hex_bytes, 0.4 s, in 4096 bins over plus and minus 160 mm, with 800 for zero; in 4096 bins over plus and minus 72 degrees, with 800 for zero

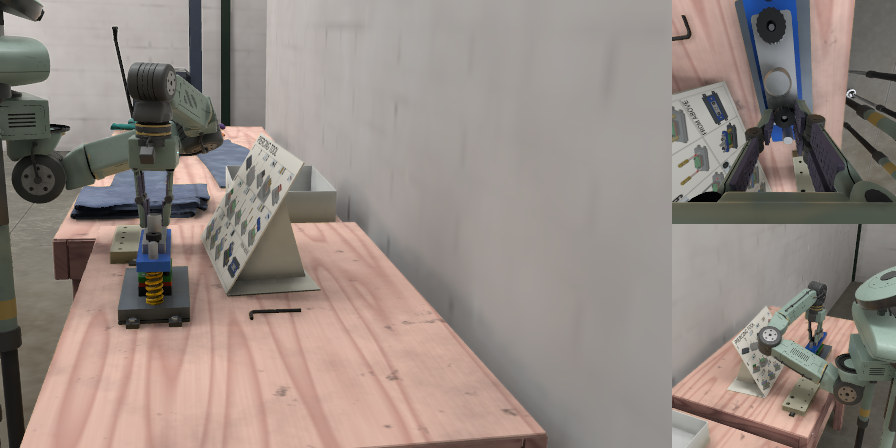R -324 347 1354, 0 100 0, -100 0 -7, 25. Base. Camera 497, 1 25 97, 100 -4 0

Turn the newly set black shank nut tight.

7FA80480280A7FE70BAA5800800800
